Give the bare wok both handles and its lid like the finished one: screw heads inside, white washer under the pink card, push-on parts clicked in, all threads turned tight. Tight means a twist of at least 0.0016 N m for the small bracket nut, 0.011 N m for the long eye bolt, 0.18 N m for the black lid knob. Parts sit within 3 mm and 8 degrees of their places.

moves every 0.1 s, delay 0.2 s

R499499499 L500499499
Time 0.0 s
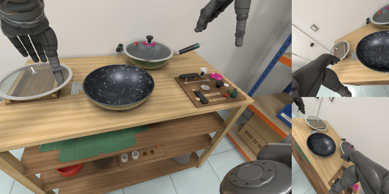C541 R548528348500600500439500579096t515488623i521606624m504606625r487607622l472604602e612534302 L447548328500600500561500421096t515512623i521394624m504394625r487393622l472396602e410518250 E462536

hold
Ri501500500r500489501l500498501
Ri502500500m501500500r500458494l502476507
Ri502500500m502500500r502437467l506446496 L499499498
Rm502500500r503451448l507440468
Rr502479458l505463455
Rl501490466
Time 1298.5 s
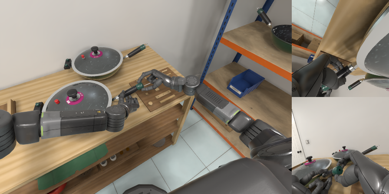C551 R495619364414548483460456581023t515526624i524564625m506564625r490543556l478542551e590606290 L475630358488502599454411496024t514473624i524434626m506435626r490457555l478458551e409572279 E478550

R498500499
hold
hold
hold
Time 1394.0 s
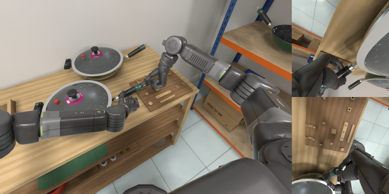C551 R498618364413545482548586483000t515542625i517550625m506545565r490542558l478541552e582581316 L475629357488502599454411497024t515473624i524434625m507435625r490457555l478458551e409572279 E478550

Rt501508497i501491497
Rt501505498i501494498m500500501
Ri501494498m500499502r500499502l501499502
Rt502504499i501496499m500499505r500498504l501498502
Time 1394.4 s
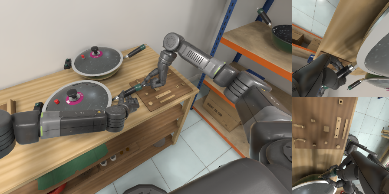C551 R498617363413545482549583471000t514542624i517550625m506545563r490543556l478541551e577580319 L475629357488502599454411496024t515473624i524434626m506435625r490457555l478458551e409572279 E478550

Rt501502500i500499500m500499506r500499504l501498503
R499499499500500500500t501499500i500503500m500500506r500500503l500498503
Rt500497500i499504500r500500502l500500502
Ri499505500r500500502l500500502
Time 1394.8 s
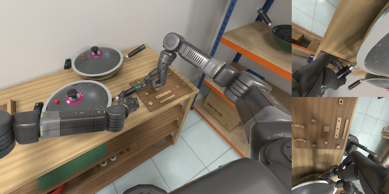C551 R498617364413545482549583471000t514541625i517550625m506543569r490541560l479539554e577580319 L475629357488502599454411496024t515473624i524434625m506435625r490457555l478458551e409572279 E478550

Rt501497500i499506500
Rt501493500i498514501m500500501r500500502l501500502
Rt501489500i498522500m500500502
R500499498502499500500t500489500i499520497r500500502l500500502
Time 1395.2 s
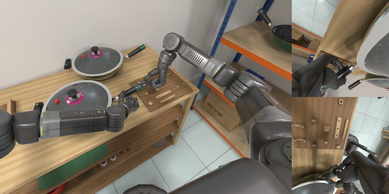C551 R498618364413545482549583471000t514537625i517552626m506544572r490541563l478539557e577580319 L475629357488502599454411496024t515473624i524434626m506435625r490457555l478458551e409572279 E478550

R500499498517491504500i500508499
R500499499535482508500i500499500m500500501r500499501
R501499499545477510500r500499501l501500501
R500499498548476510500
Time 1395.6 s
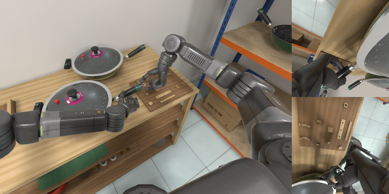C551 R498618364413545482547587489018t515526625i515572625m506544574r490541565l478539559e579581317 L475629357488502599454411497024t515473624i524434625m506435625r490457555l478458551e409572279 E478550

R500499498548476510500e535502476
R499499499548476510500
R500499499548475511500
R500498499546476511500
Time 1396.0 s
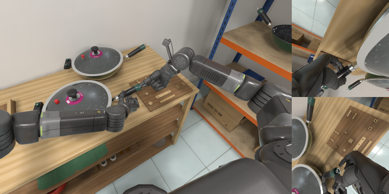C551 R498618364413546482522569568017t515525625i515569625m507544574r490540566l479539559e596582306 L475629357488502599454411496024t515473624i524434626m506435625r490457555l478458551e409572279 E478550

R500499500537482508500e514500486
R499499500526487506500
R499499499520490505500 Lt501485496i500505499m499510497
R500499499518491504500
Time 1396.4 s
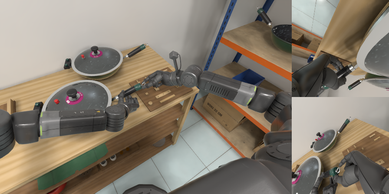C551 R498617364413546482495528596017t515525625i515569625m507544574r490540566l479539559e602583300 L475629357488502599454411496024t515473624i524434626m506435625r490457555l478458551e409572279 E478550

R500500499519491504500
R499499499519490504500e494524488
R498499499520490504500e487542480
R499498499521489504500e479550476
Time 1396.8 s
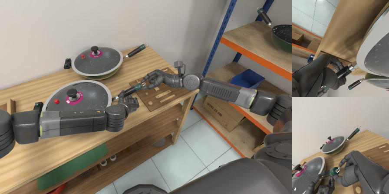C551 R498618364413545482480501598017t515525625i515569625m507544574r490540566l479539559e603584298 L475629357488502599454411496024t515473624i524434626m506434626r490457555l478458551e409572279 E478550

R500499498521489505500e472550476
R500498499523489505500e464547478
R499498499529485506500e448547483
R499499499536482507500e442537494
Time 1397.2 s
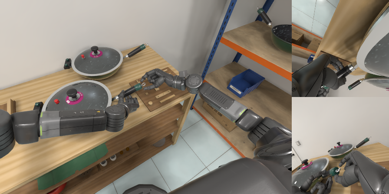C551 R498617364413545482466472590017t515525625i515569625m507544574r490540566l479539559e595602290 L475629357488502599454411496024t515473624i524434626m506434626r490457555l478458551e409572279 E478550

R499500499542479509500
R499499499545477510500
R500497499534482508500
R500497498517491504500
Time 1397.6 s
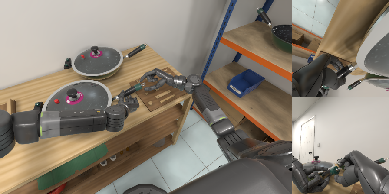C551 R498618364413545482453429552017t515525625i515569625m507544574r490540566l479539559e574617287 L475629357488502599454411496024t515473624i524434626m506434626r490457555l478458551e409572279 E478550

hold
hold
hold
R499499499500500499500
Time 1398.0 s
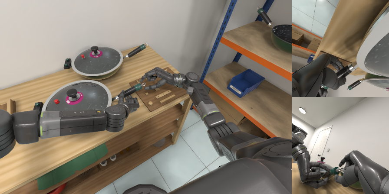C551 R498617364412544482452417528017t515525625i515569625m507544574r490540566l479539559e567615294 L475629357488502599454411496024t515473624i524434626m506434626r490457555l478458551e409572279 E478550

hold
hold
hold
Rt500506500i500496500
hold
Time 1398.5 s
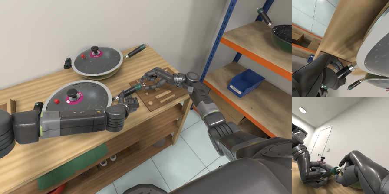C551 R498617364413545482452417528017t515525625i515569625m507544574r490540566l479539559e567615294 L475629357488502599454411496024t515473624i524434626m506434626r490457555l478458551e409572279 E478550

Rt500506500i500496500
Rt500505500i500496500
Rt500505500i500496500
Rt500505500i500496500
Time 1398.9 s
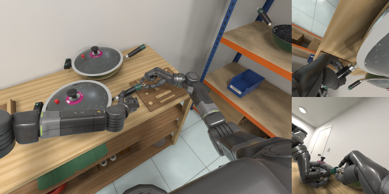C551 R498617364413545482452417528008t515531625i515565625m507544574r490540566l479539559e567615294 L475629357488502599454411496024t515473624i524434626m506434626r490457555l478458551e409572279 E478550

Rt500505500i500495500
R499499499497502499500t500505500i500495500
R499499499481510495500t500505500i501495500
R500499499464518492500t500505500i501495500
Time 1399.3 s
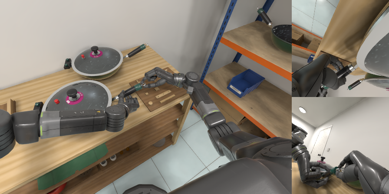C551 R498617364413545482452417529000t515537625i516559625m506544574r490540566l479539559e567615294 L475629357488502599454411496024t515473624i524434626m506434626r490457555l478458551e409572279 E478550

R501498498457522491500i501495500e545496477
R499498498458523491500t500504499i500498499e562472494
R499499498464520492500t501507497i501495497m500500498r500500498l500501498e562456509
R500500498472515494500t501509496i501494497m500500497r500500497l500500497
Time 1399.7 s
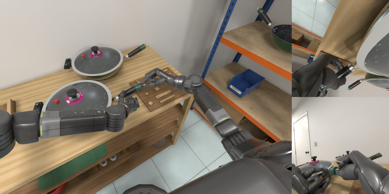C551 R498617364413546481457449575000t515541625i517554626m506544574r490540566l479539559e578616286 L475629357488502599454411496024t515473624i524434626m506434626r490457555l478458551e409572279 E478550

R499499499477512495500t501506497i501495498m500500497r500500497
R498498499478512495500t501506498i501494498m500500497r500500497l501500497
R499498498478512496500m500500497r500500497
R500499498479511496500m500500497r500500497l501501498e510467517
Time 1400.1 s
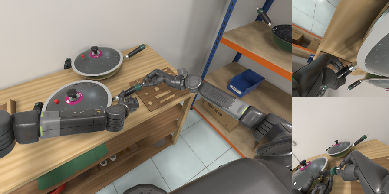C551 R498618364413546482473487595000t515544623i517553624m507544571r490540563l479539557e597599291 L475629357488502599454411497024t515473624i524434626m506434626r490457555l478458551e409572279 E478550

R499499498479511496500t501507498m500500497r500500497l500500498
R499498499479511495500m500500497l500500498
R499499499477512495500m500500497r500501497l500501498
R499499499469516493500t501505498i500497499m500500497
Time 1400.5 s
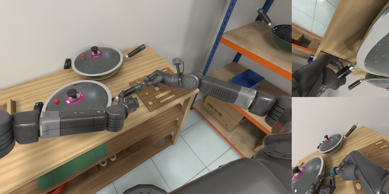C551 R498618364413545482491521597000t515544624i517552624m507544567r490540559l479539553e602585298 L475629357488502599454411496024t515473624i524434626m506434626r490457555l478458551e409572279 E478550

R499499498459521491500m500501498l500501499
R499498499454524490500t501506498i500496499r499502499l500501499e477495524
R499498499453525489500t501507498m500501499
R499498498452525489500 Lm500511495
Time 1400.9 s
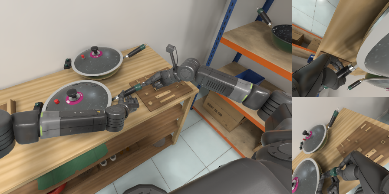C551 R498618364413545482516561577000t515544624i517552624m507545564r490541557l479541552e599584302 L475629357488502599454411497024t515473624i524434626m506434626r490457555l478458551e409572279 E478550

R499498498452524490500i501495498m500500499
R498498498451524490500
R498498498454523490500t502508497
R498498497469515493500
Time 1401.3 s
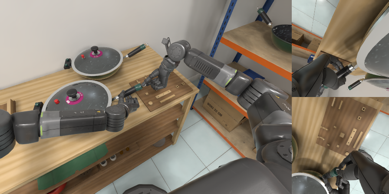C551 R498617364412545483544589512000t514544624i517551624m507545563r490543556l478541551e587582313 L475629357488502599454411497024t515473624i524434626m507434626r490457555l478458551e409572279 E478550

hold
Rt501506498i500496499
R499499498500500500500
Rt501504499i500498499m500500501r500500501l500500501
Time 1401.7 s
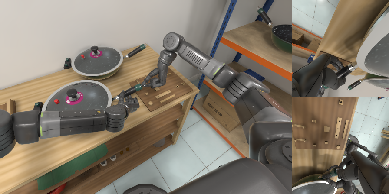C551 R498617363413546482549583472000t514544624i517551624m507545563r490543556l478541551e577581318 L475629357488502599454411497024t515473624i524434626m507434625r490457555l478458551e409572279 E478550

Rt501501499i500499499m500500502r500499502
Rt501499500i500501500m500497504r500499504l501497503
Rt501496500i499504501m500499504r500499504l501497503
Rt501493500i499507501l501498503
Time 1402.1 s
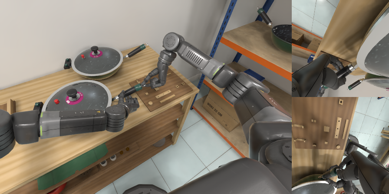C551 R498617364413546482549582472000t514543624i517552624m507545564r490542558l478541552e576582318 L475629357488502599454411497024t515473624i524434626m507434625r490457555l478458551e409572279 E478550

Rt501492501i499509501m500500502r500500502
Rt501488500i499511500m500500502r500500502l500500502
Rt500488500i499511500m500500502r500500502
Ri499507500m500500502r500500502l500500502
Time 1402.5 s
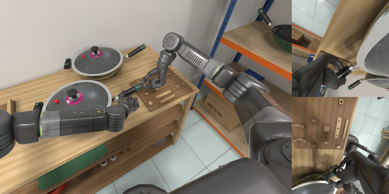C551 R498617364413546482549582472002t515535624i516560625m507544568r490541562l479538556e576582318 L475629357488502599454411496024t515473624i524434626m507434625r490457555l478458551e409572279 E478550

R500498499502499501500m500500502r500500502
R500499499517491504500m499500502r500500502l501500502
R500499499535482508500m499500502
R500499498545477510500m500500502r500499501e537502480
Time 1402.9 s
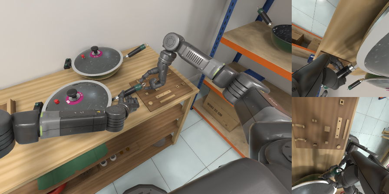C551 R498617364413545482548584476016t515525624i515569625m507544571r490541564l478538558e576582318 L475629357488502599454411496024t515473624i524434626m507434625r490457555l478458551e409572279 E478550

R500498498547476510500m500500502r500499501l500501501
R500499499547476510500m500500502
R499499499548475511500 Lt503485496i499505498
R499499499548475511500
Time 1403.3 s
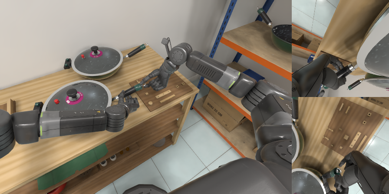C551 R498617364413545482534583545017t515525624i515569625m506543573r490540566l479539560e589583311 L475629357488502599454411496024t515473624i524434626m507434625r490457555l478458551e409572279 E478550

R500499499547476511500
R500498500537482509500e515499485
R500499500526488506500
R499499500521490505500e505495498
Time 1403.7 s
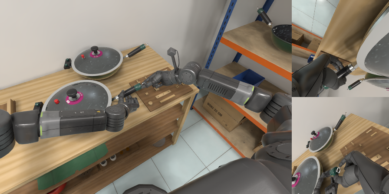C551 R498618364413545481499536593017t515525624i515569625m506543574r490540566l479539560e600585300 L475629357488502599454411496024t516473624i524434625m507435625r490457555l478458551e409572279 E478550

R499500499519490504500
R500499500519490504500e499512493
R499499499520490504500e492531484
R499499498521490505500e485545477
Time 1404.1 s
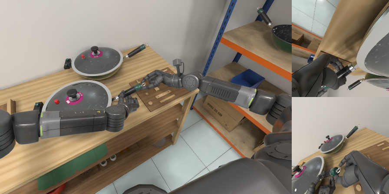C551 R498618364413545481483507598017t515525624i515569625m506543574r490540566l479539560e603584299 L475629357488502599454411497024t516473624i524434625m507435625r490457555l478458551e409572279 E478550

R499498498521489505500e477550475
R500499499521489504500e469549477
R500498499525488505500e458547479
R499499499532484507500e444545485
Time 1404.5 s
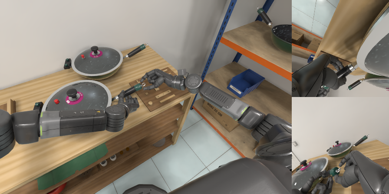C551 R498617364413545481469477592017t515525624i515569625m506543574r490540566l479539560e597599291 L475629357488502599454411497024t516473624i524434625m507435625r490457555l478458551e409572279 E478550

R499500499538480508500
R499499499543478509500
R499497499543478510500
R499497499529486507500
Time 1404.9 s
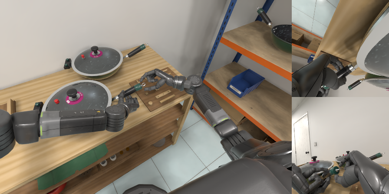C551 R498618364413545482454436562017t515525624i515569625m506543574r490540566l479539560e577616286 L475629357488502599454411497024t516473624i524434625m507435625r490457555l478458551e409572279 E478550

Lt501485496i499505499
R500499497
R500499497500499499500
hold
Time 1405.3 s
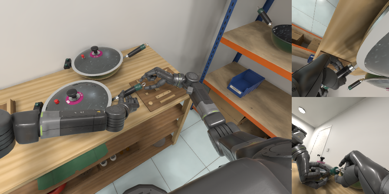C551 R498617364412544483452417529017t515525624i515569625m506543574r490540566l479539560e567615294 L475629357488502599454411497024t515473624i524434625m507435625r490457555l478458551e409572279 E478550

hold
hold
R499498499
Rt500502500i500497500
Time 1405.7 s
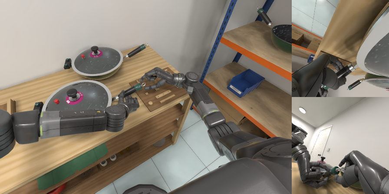C551 R498618364413545482452417529017t515525624i515569625m506543574r490540566l479539560e567615294 L475629357488502599454411496024t515473624i524434625m507435625r490457555l478458551e409572279 E478550

Rt500504500i500495500
Rt500504500i500495500
Rt500504500i500495500
Rt500504500i500495500
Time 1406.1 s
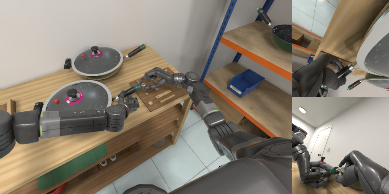C551 R498617364413545482451417529013t515527624i515566626m506543574r490540566l479539560e567615294 L475629357488502599454411496024t515473624i524434625m507435625r490457555l478458551e409572279 E478550

Ri501494500
Rt500503500i501494500
Rt500504500i501494500
R499499499498502499500t500504500i501494500
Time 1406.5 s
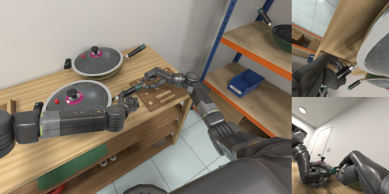C551 R498617364413545482451417529004t515532624i516558626m506543574r490540566l479539560e567615294 L475629357488502599454411496024t515473624i524434625m507435625r490457555l478458551e409572279 E478550

R500499499482510495500t500504500i501494499
R500500498464519492500t500504500
R500499497457523491500t500504500i499500500e541499474
R499498498458522491500t500504500e557477492
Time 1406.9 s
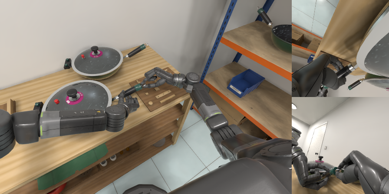C551 R498618364413546482451426547000t515536624i517553626m506543574r490540566l479539560e569616292 L475629357488502599454411497024t515473624i524434625m507434625r490457555l478458551e409572279 E478550

R499498498465519493500t500504500i500501500e559459509
R500500498472515494500i500499500
R500499499476513495500t500503498i501494498m500500499r500500499l500500499
R499499499478512496500t501505498i502490497m500500497r500500497l500500497
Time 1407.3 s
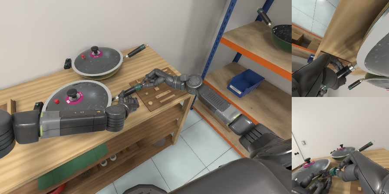C551 R498618364413546482466470589000t515540624i516554626m506543574r490540566l479539560e590608288 L475629358488502599454411496024t515473624i524434625m507435625r490457555l478458551e409572280 E478550

R499498498478511496500
R499498498478511495500t501506498i501494498m500500497r500500497l501500497e512466518
R499498498478511495500t501507498m500500497r500500497
R499499499478512495500i501494498m500500497l501501498
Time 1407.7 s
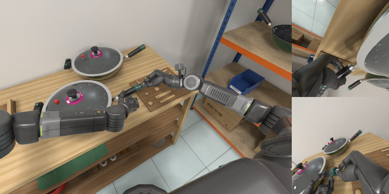C551 R498618364413545482480502598000t515541624i518550625m506543572r490540563l478539557e601592294 L475629357488502599454411496024t515473624i524434625m507435625r490457555l478458551e409572279 E478550

R499499499477512495500i501493497m500500497r500500497l500501498
R499498499469516493500m500500497l500501498
R499498498459521491500t501508497m500500497r500501497l500500498e485495518
R499498499454525490500m500500497l500501498
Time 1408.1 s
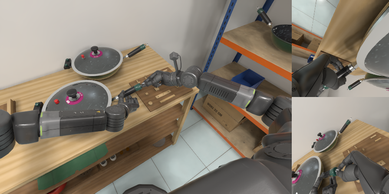C551 R498618364413545482498535594000t515540624i517550625m506543568r490540560l479540554e601586299 L475629357488502599454411496024t515473624i524434625m507434625r490457555l478458551e409572279 E478550

R499499499453525490500r500501498l500501498
R499499498453524489500m500501498
R498498498452524489500r500501499
R498497498452524490500
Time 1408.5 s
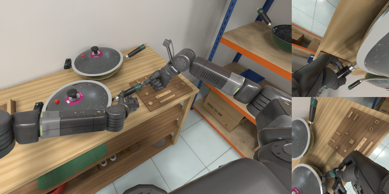C551 R498618364412545483536584540000t514541624i517549625m506544564r490541557l478541552e590584310 L475629357488502599454411496024t515473624i524434625m507434625r490457555l478458551e409572279 E478550

R498497498454523491500m500501499r499501499
R498498498469515494500r499501499
R499498498487506497500
hold
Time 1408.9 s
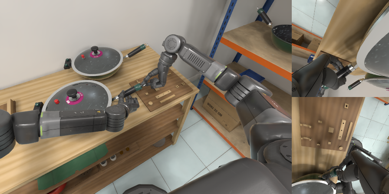C551 R498617364412545482548585477000t514541624i517549625m506545563r490542556l478541551e578583317 L475629357488502599454411496024t515473624i524434625m507435625r490457555l478458551e409572279 E478550

Rt501505499i500496499m500500501
Rm500499502r500500501
Rl501500501
Rt501502499i500499499m500499505r501498503
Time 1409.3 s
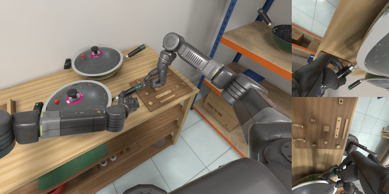C551 R498617363413545482549582471000t514541624i517550625m506545564r490542556l478541551e576583318 L475629357488502599454411496024t515473624i524434625m507435625r490457555l478458551e409572279 E478550

Rt501499500i500502500m500500506r501497504l501497503
Rt501494500i499507500m500500506r500499506l500498505
Rt501489500i498512500m500500505l500499503
Rt501485500i499516500m500499504r500500502l500500502
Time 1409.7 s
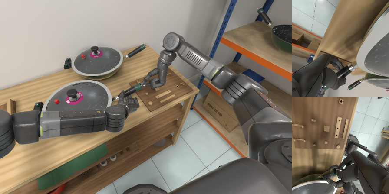C551 R498617364413545482549583471000t514539624i517552625m506544569r491540560l479540554e576583318 L475629357488502599454411496024t515473624i524434625m507435625r490457555l478458551e409572279 E478550

Rt500490500i499512500m500500502r500500502l500500502
Rm500500501r500500502
Rr500500502l500500502
R500499499509496502500
